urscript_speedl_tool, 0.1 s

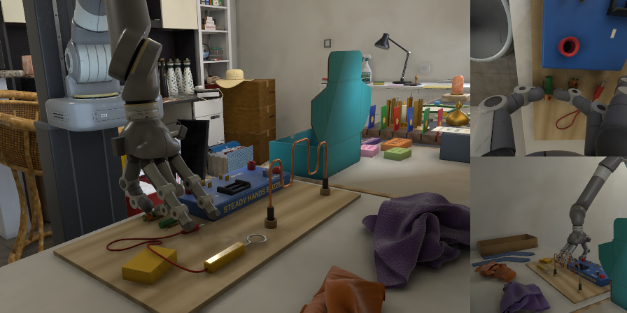R -162 277 695, 4 100 -3, 77 -5 -64, 14, tips 0 -20 158, 30 125 157, 0 18 160, -30 125 157. Base. Camera 1098, -1 25 97, 100 3 0

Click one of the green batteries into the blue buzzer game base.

speedl(in_tool([0.006, -0.005, 0.006, 0.00, 0.00, 0.00]), a=5)
rq_move(232)
set_thumb([0.000, 0.000, 0.000])
set_index([0.000, 0.000, 0.000])
set_middle([0.000, 0.000, 0.000])
set_ring([0.000, 0.000, 0.000])
set_base([0.000, 0.000, 0.00])
